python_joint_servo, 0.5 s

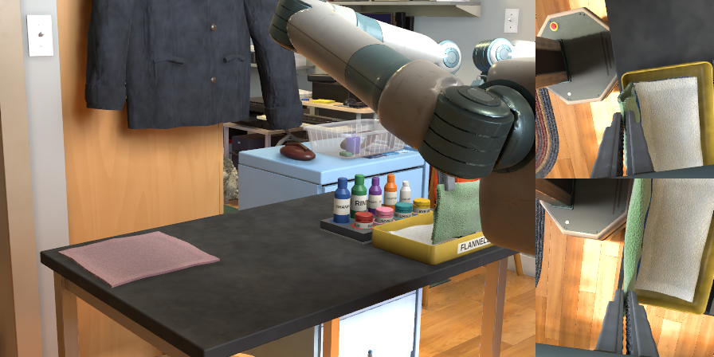R joints 105 69 -93 136 -71 97 -22, 375 -336 926, -14 0 -99, 99 0 -14, 5. L joints 111 -3 -98 107 115 -73 14, 374 -141 925, -14 0 -99, 99 -1 -14, 5. Torso joints 595. Base. Camera -534 1108 1274, 75 -63 -22, -64 -77 1
right.servo_j([1.827, 1.209, -1.619, 2.374, -1.245, 1.697, -0.388])
right.gripper.move(0.005)
left.servo_j([1.932, -0.052, -1.713, 1.873, 2.016, -1.280, 0.245])
left.gripper.move(0.005)
torso.move(0.595)
base.move(0.000, 0.000, 0.000)

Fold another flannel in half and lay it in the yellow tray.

right.servo_j([1.850, 1.209, -1.657, 2.375, -1.253, 1.679, -0.392])
right.gripper.move(0.004)
left.servo_j([1.926, -0.053, -1.718, 1.876, 2.009, -1.274, 0.248])
torso.move(0.593)
